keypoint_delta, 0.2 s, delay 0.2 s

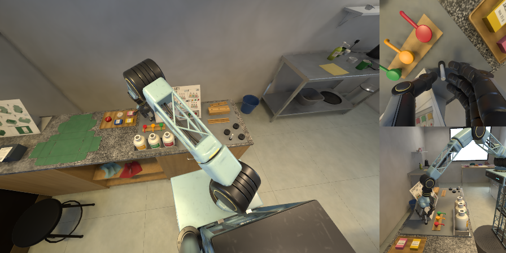R -359 854 731, 3 99 16, -73 -8 67, 23, tips 0 -24 175, 30 21 178, 0 22 178, -30 21 178. Base. Camera 940, 0 81 58, 100 0 0

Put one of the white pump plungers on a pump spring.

R500500500491499508509501492t500506500i500492500m500492500r500492500 B500500500
